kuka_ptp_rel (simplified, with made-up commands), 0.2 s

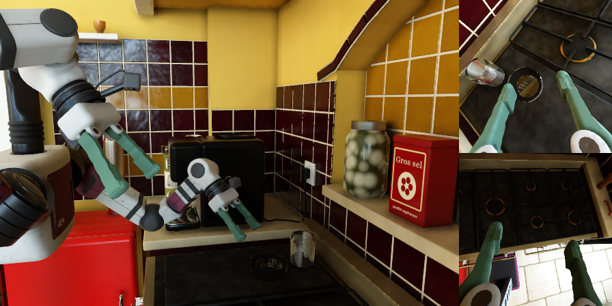R joints 43 135 125 -61 81 58, 295 -298 1297, 57 -22 -79, -36 -93 0, 100. L joints 43 12 97 -146 95 -19, 555 50 1057, 53 -45 -72, -68 -73 -5, 68. Torso joints 793. Camera 334 -797 1409, 20 97 -16, 98 -20 0

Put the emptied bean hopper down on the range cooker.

L: PTP_REL {A1 0.51, A2 0.41, A3 0.38, A4 0.46, A5 0.68, A6 0.59}
L: GRIP(71.0)
